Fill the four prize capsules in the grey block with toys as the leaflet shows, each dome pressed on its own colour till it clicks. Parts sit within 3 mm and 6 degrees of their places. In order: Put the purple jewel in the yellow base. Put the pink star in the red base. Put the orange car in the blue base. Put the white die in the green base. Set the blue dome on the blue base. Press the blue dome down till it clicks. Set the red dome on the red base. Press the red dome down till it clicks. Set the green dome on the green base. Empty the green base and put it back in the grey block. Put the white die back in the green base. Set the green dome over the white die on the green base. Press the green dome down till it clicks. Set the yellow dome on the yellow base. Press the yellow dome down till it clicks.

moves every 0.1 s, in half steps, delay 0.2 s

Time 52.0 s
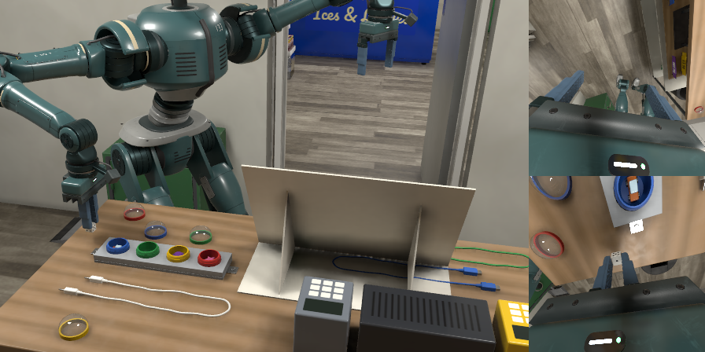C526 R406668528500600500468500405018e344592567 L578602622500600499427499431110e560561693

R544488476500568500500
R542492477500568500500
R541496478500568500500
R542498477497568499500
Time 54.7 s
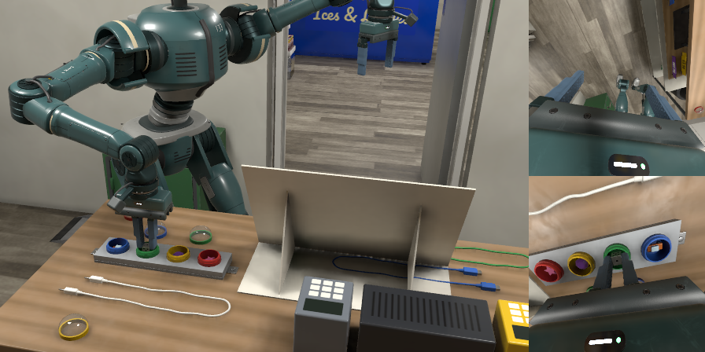C526 R440670508500600500402500522018e375601544 L578602621500600499427499431110e560561693

R500500500
R500498500
R500486500
R500472500
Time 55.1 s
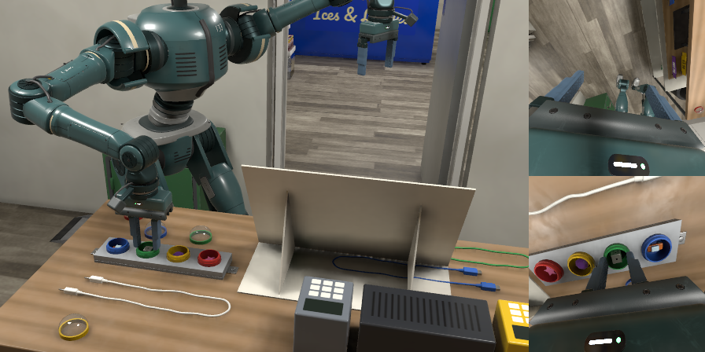C526 R440670508500600500402500522034e376601543 L578602621500600499427499431110e560561693

R500468500
R500472500
R500484500
hold
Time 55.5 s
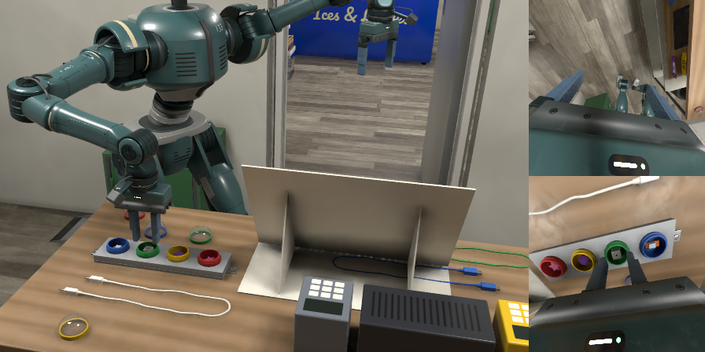C526 R440666508500600500402500522034e375600544 L578602622500600499427499431110e560561693

R500500500
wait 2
R500500522497490499530
R500500540496476501500
R499498553493456500500
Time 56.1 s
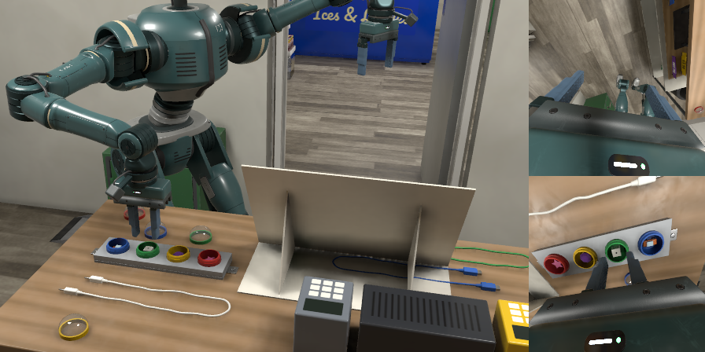C526 R440663508500600500402500522034e375599544 L578602621500600499427499431110e560561693

R499500556490438499500
R498502554487430499500
R499502553486430497500
R501506559491440497500
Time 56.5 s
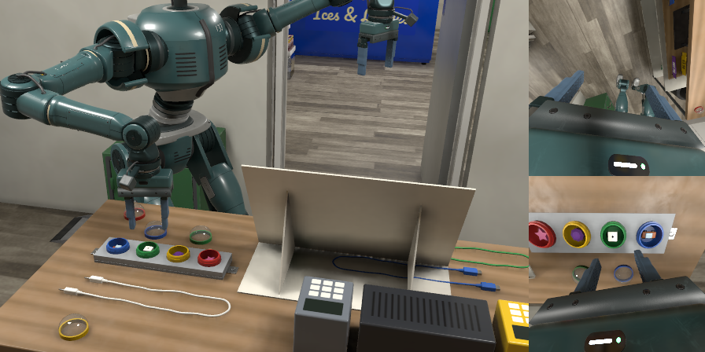C526 R440663518501600495400500492064e369598546 L578602621500600499427499431110e560561693

R500510562493454497500
R499516549496474498500
R499518532
R500514514
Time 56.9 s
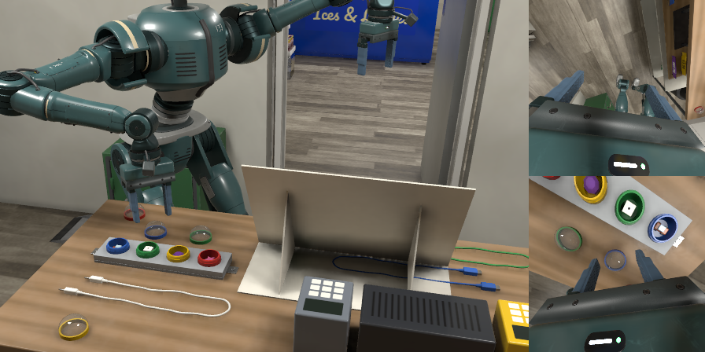C526 R440665531507599488414500450064e363598550 L578602622500600499427499431110e560561693

hold
hold
R500500500
hold
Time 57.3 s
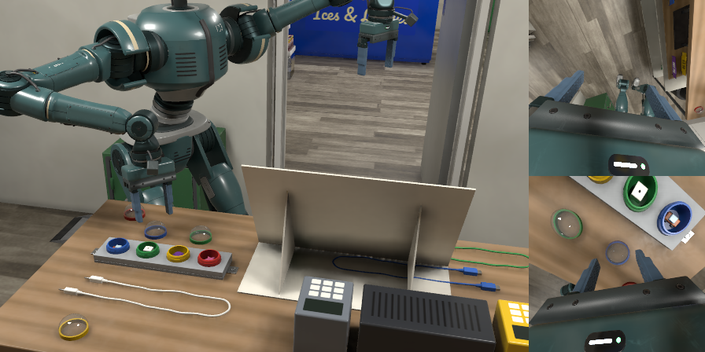C526 R440667535508599487416500446064e362598551 L578602621500600499427499431110e560561693

hold
R500514500
R498528501
R499538503
R498538501
R500530500
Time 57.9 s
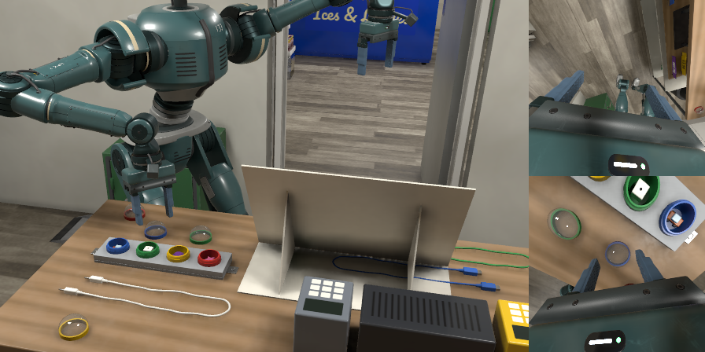C526 R440670535508599488416500446064e363599550 L578602621500600499427499431110e560561693

R500520500
R501512502
R500504500
hold
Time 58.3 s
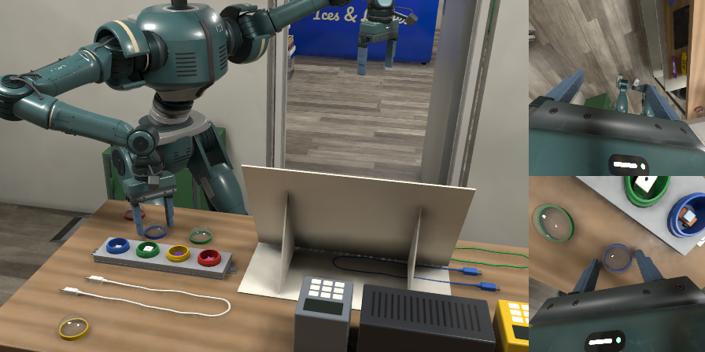C526 R440677535508599488416500446064e364601550 L578602621500600499427499431110e560561693

R500498500500500500497
R500500500
R500500500500500500497
hold
